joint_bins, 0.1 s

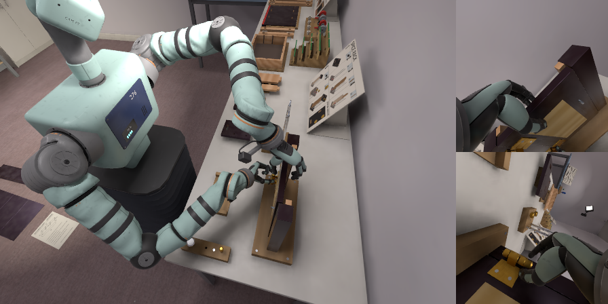R joints 37 24 -44 97 48 -43 -55, 525 27 115, 84 17 -51, -20 98 0, 16, tips 13 20 104, 13 60 105, 5 36 59. L joints 112 23 -93 74 -124 80 -124, 554 -68 293, -2 -1 -100, -100 1 2, 36, tips 13 -16 104, 18 -65 105, 4 -64 105. Torso joints 328. Base. Camera 516 -396 795, -20 58 -79, 96 26 -6

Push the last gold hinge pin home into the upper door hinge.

128 128 128 128 128 128 128 51 128 128 128 128 128 128 128 128 129 128 128 128 128 128 128 128 115 128 128 128 128 128 128 128 128 128 128 128 128 128
